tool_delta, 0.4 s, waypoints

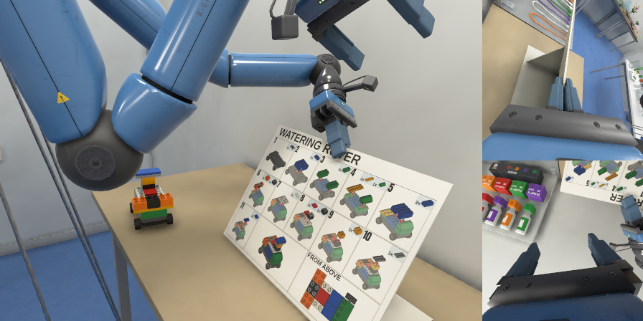R 190 -7 484, 79 58 19, -50 44 75, 94. L 200 195 647, 4 63 -78, -75 -50 -44, 7. Base. Camera 449, 1 32 95, 100 -3 0

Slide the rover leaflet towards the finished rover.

R500500500 L501502496500500500493 B500500500
